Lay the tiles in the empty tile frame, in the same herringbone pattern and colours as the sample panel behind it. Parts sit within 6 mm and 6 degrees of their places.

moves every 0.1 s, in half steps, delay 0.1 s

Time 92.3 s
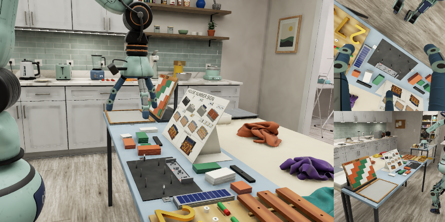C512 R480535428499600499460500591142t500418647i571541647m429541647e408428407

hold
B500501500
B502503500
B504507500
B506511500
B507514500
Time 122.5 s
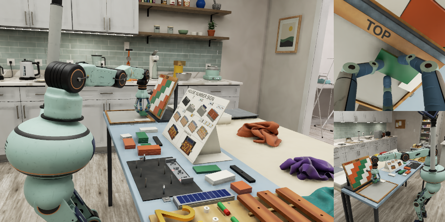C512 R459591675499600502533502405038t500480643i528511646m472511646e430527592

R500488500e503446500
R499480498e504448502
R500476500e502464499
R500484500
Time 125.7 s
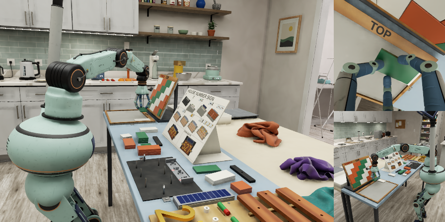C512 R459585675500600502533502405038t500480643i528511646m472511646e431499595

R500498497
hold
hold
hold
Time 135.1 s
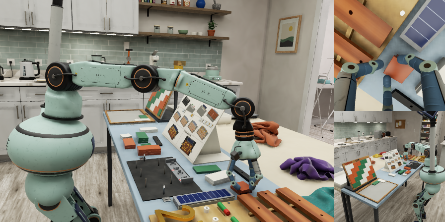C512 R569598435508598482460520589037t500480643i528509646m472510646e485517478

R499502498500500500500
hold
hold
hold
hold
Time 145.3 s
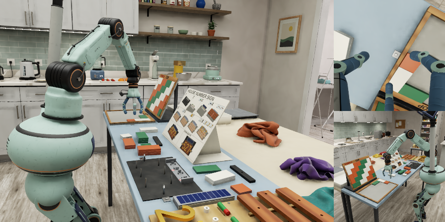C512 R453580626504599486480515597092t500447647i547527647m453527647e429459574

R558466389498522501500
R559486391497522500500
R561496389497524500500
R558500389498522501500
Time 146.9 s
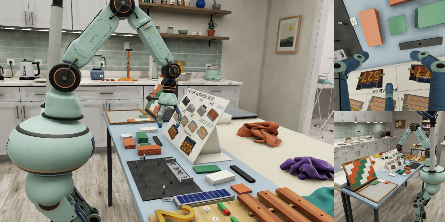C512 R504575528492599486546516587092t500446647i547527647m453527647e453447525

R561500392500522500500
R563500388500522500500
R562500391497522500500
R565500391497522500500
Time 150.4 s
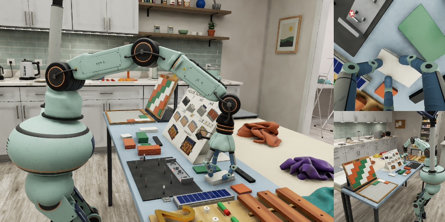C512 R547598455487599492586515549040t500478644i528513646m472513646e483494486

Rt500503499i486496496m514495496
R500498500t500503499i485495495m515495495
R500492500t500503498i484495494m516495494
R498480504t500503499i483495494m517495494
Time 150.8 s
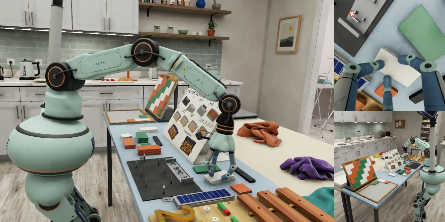C512 R547598455486599492586516549037t500481643i528511646m472510646e483494486

R487456515
R469434532500502500500t500501500
R446418557
R427418579502502499500
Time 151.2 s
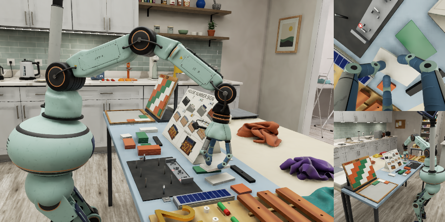C512 R541585462487599492586515548035t500483642i528510646m472509646e478477491

R420436593502504499500
R418456599
R421476604501504502500
R424492607501504502500
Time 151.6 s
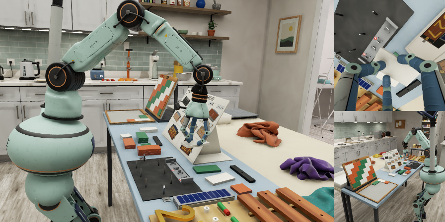C512 R523574483488599493587514546035t500483642i528510646m472509646e465456503

R428500606501504502500
R431500610503504500500
R433500610
R436500613503504500500
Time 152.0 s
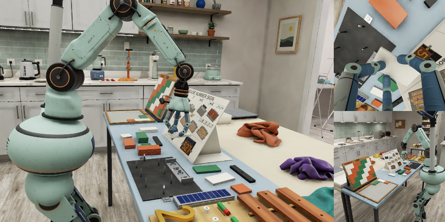C512 R508574507489599493589513545035t500483642i528510646m472509646e456447514

R440500612
R443500615501504502500
R442500618
R445500619503502500500
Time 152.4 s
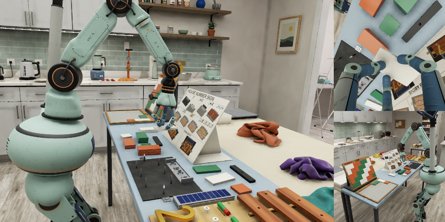C512 R495574533489599493590513542035t500483642i528510646m472509646e448443525

R448500616504504499500
R448500619
R450500622503504500500
R453500622
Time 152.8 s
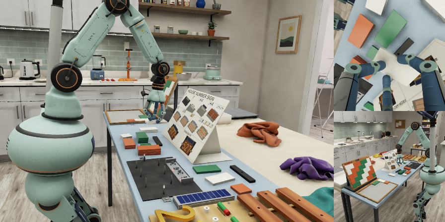C512 R483574558489599495591512540035t500483642i528510646m472509646e443443535

R453498622503504500500
R453498622
R453500622503504500500
R454500624
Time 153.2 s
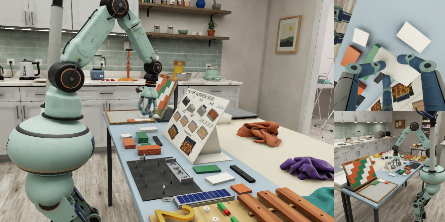C512 R473574585490599495592511538035t500483642i528510646m472509646e439445547

R455500621502504499500
R454500620
R452500621503502500500
R452502621503504500500
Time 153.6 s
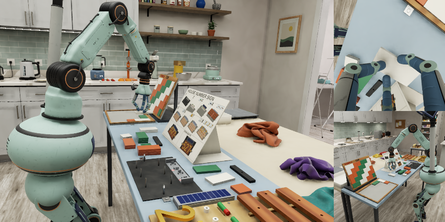C512 R463574611491599496593510536035t500483642i528510646m472509646e436451560

R450512622
R451526619502504499500
R451546619
R450562618503502500500
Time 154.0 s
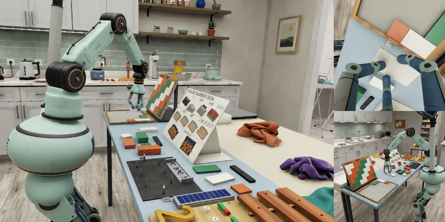C512 R452580637491600496594510533035t500483642i528510646m472509646e432463576

R451568609503502500500
R457560592503504498500
R471540558
R486522531503500500500
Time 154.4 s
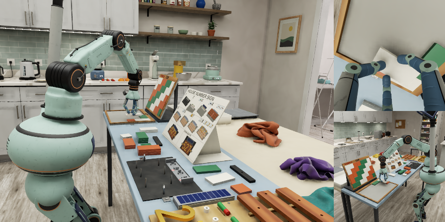C512 R443592656492600496595509531035t500483642i528510646m472509646e428477587

R497508512
hold
hold
hold
hold
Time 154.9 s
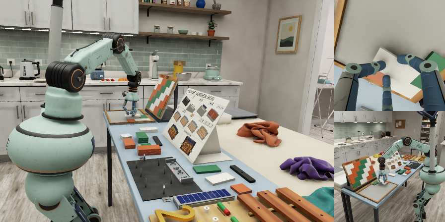C512 R442594658491600497594509532035t500483642i528510646m472509646e427482590

hold
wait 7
R503504500498500507500
R507508502496498511500
R507512502
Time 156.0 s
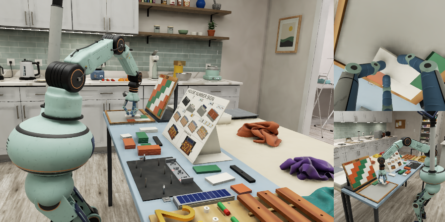C512 R442595658487599496594513532035t500483642i528510646m472509646e429484591

R503512500500498503500
R500510500
R502508499
R505506496
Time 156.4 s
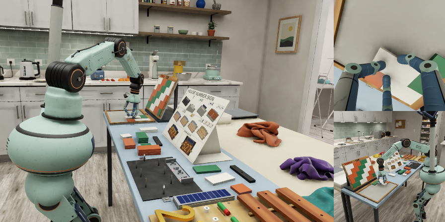C512 R443597658486599495593515533035t500483642i528510646m472509646e430487591

R506504495
R503500498
hold
hold
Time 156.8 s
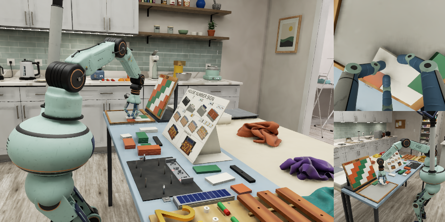C512 R444597658486599495593515533035t500483642i529509646m472508646e430487591

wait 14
R499500498t500497500i486496495m513496495
R496498498t500488503i496502499m503502499
R496492498t500477504i507508500m492508500
R500482497t500477504i511510501m488511501
R507458482500498500500i510511501m489512501
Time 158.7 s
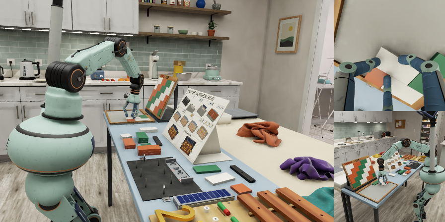C512 R443596657486599495593515533057t500463646i533515646m467514646e430485591

R513436462500494500500t500493500m494508500
R524422430500486500500i501504500m499504500
R534422400498480501500m500501500
R540438385498478501500
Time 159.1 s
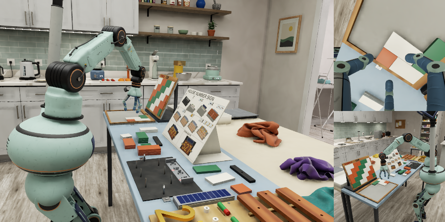C512 R448580643487599495590515542072t500456647i538522647m462522647e431467579

R542462381498476501500
R545482379497476500500
R547496378497476500500
R546502380497476500500
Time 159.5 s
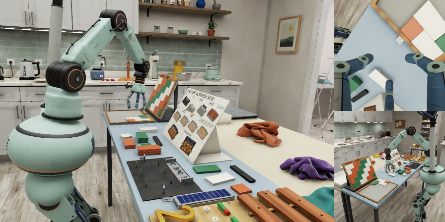C512 R458575617487599492581515557072t500456647i538522647m462522647e435454564

R548502382497476500500
R549502381497476500500
R551500380497476500500
R550500382497476500500
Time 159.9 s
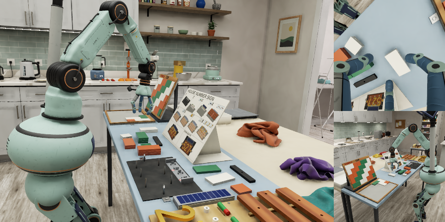C512 R468575591489599490569515571072t500456647i538522647m462522647e438447552

R550502382497476500500
R553502383497476500500
R556500383497476500500
R557500385497476500500
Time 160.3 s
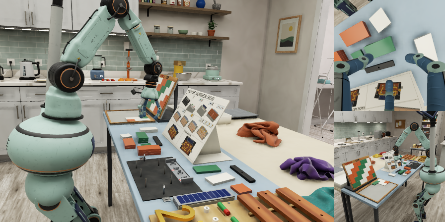C512 R479575565490599487555516582072t500456647i538522647m462522647e442444540

R557502385496476498500
R559502383496476498500
R558500386497478500500
R563500388497478500500
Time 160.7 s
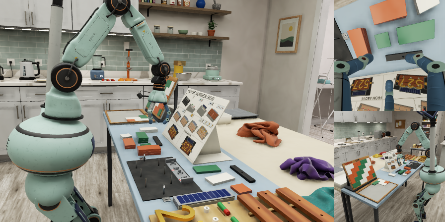C512 R491575540492599485540517590072t500456647i538522647m462522647e446443530

R564502387496476498500
R567502387496474498500
R568500389497476500500
R570500388497476500500
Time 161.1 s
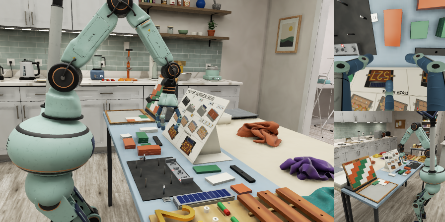C512 R505575515495598483523517596072t500456647i538522647m462522647e452445521

R571500389498476497500
R573500392498476497500
R576500393496476498500
R577500394497476500500
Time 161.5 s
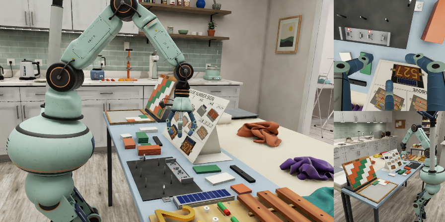C512 R521575491499598482505518598072t500456647i538522647m462522647e460451510

R577500397499476498500
R579502396498476497500
R580504397496478498500
R584512399497476500500
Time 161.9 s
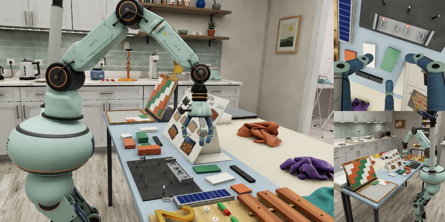C512 R538575469502598482487519597072t500456647i538522647m462522647e469461499

R585526404499476498500
R588548401498476497500
R588566404498476497500
R584570412498478497500
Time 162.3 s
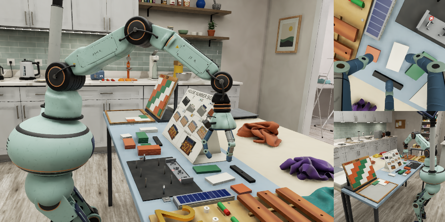C512 R556584448505598482470519593072t500456647i538522647m462522647e480483487

R574562425498482497500
R552544450498486497500
R528526474
R513512487500496497500
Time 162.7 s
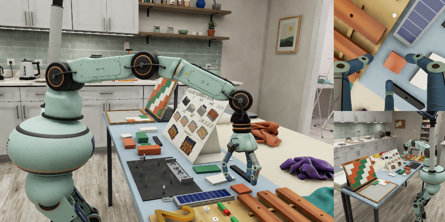C512 R567594436507598482461520590072t500456647i538522647m462522647e484508479

R505506496
hold
hold
R502506496498502501500
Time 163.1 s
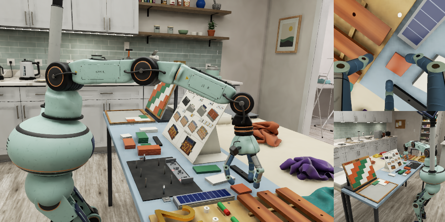C512 R568594436508598482460520590072t500456647i538522647m462522647e484510478

R502514493498504501500
R504522495
R502524496
R502522499
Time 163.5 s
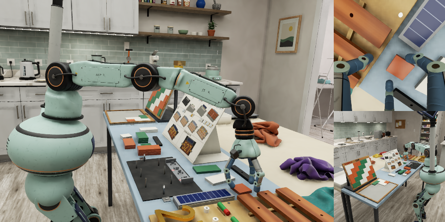C512 R568598435507598481462520590072t500456647i538522647m462522647e485517478

R502518499
hold
hold
hold
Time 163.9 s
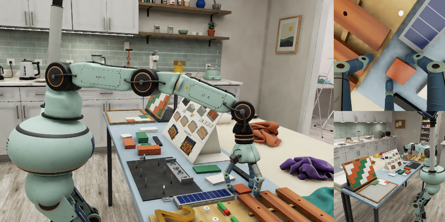C512 R568601434507598481462520590072t500456646i538522647m462522647e485520477

hold
R501502502t500512500i490494500m510494500
hold
Rt500512500i489494500m511494500
Rt500512500i496497500m507496500
Rt500501500i497499499m503499499
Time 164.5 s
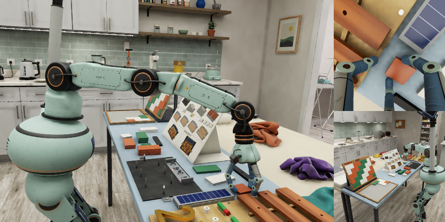C512 R568601435508598481462520590052t500469647i531517647m469517647e485520478

Rt500502498i492497497m507497497
Ri491496497m508497497
hold
hold
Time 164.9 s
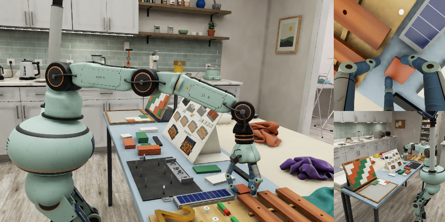C512 R568601435507598481462520590047t500472645i529515646m471515646e485520478

R500502500
Ri494499499
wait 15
R500500500
R500494500
R498484501
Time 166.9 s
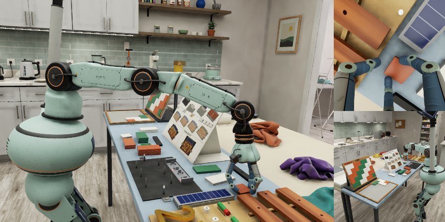C512 R568600435507598481462520590045t500472645i528514646m472514646e485519478

R486460511500506497500t500501500i493498498m507499498
R471436525502514499500t500502500i492498498m508498498
R447422549500524500500t500503499i491497497m509497497
R426428570501534502500t500503499i489496496m510497497
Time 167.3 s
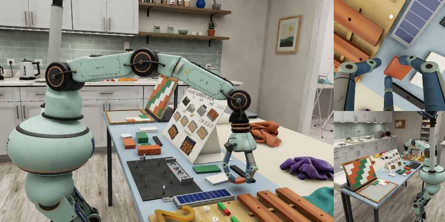C512 R562589440507598481471520594043t500474645i528514646m472513646e482494482

R415448583501540502500t500503499i488496496m511496496
R412470592501544502500t500503499i487496496m513496496
R414486597502544503500t500503499i486496495
R419496601502544503500t500503499i485496495m515496495
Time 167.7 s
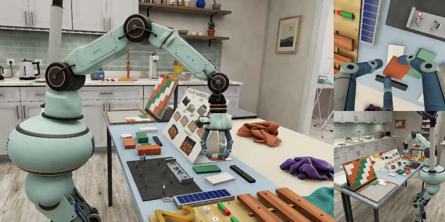C512 R543580460501598480501520598040t500478643i528511646m472511646e474469494

R423502606502546503500i485496495
R425502606502546503500
R429502608504544502500
R436502610503544500500
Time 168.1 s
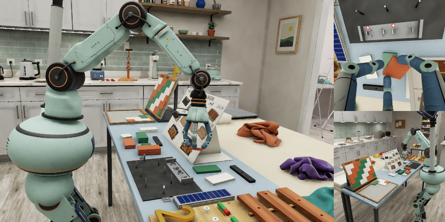C512 R527580483495598482534519592038t500480643i528510645m472511645e467458506

R439502613501544502500
R441500617502544503500
R446500616504544502500
R448502616503546500500
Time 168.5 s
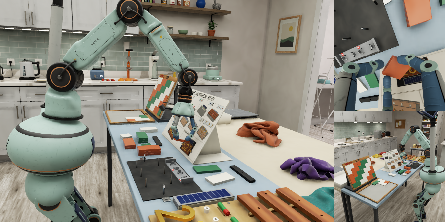C512 R513580508489598485562518576038t500480643i528510645m471511645e462453517

R452502618503544500500
R455502621503544500500
R458500622503544500500
R459500626504546502500
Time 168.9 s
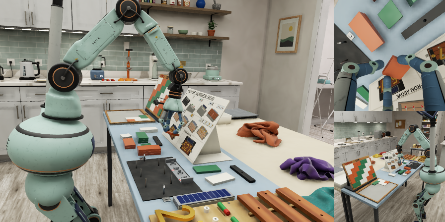C512 R503580534486598490584517552038t500480643i528510645m471511645e457451528

R460500628504546502500
R463502625501544502500
R466502625501544502500
R466500625503544500500
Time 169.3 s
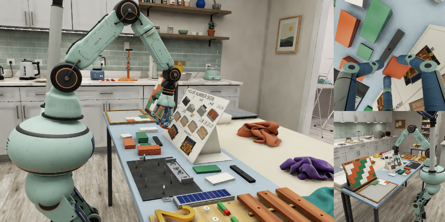C512 R495580561483598495596517521038t500480643i528510645m471511645e454452539

R467500624503544500500
R467500627503544500500
R467500630503544500500
R469500626503544500500
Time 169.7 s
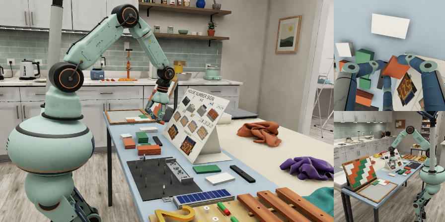C512 R487580588484599501598516488038t500480643i528510645m471511645e451454550

R467500627502544499500
R467500627502544499500
R467500627503544500500
R467500627503544500500
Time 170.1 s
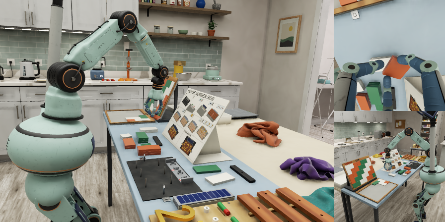C512 R480580616486599506589516457038t500480643i528510645m472511645e447460562

R466500625501544502500
R463500625500544500500
R461502626502544499500
R460504625502544499500
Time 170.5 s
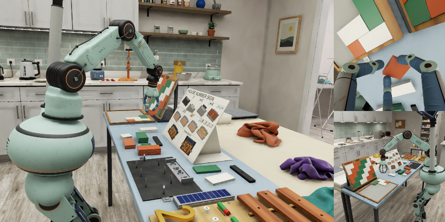C512 R472581643489599510570515430038t500480643i528510645m472511645e442469574

R459508623501544502500
R458512619501544502500
R457516614502542499500
R460516599502536499500
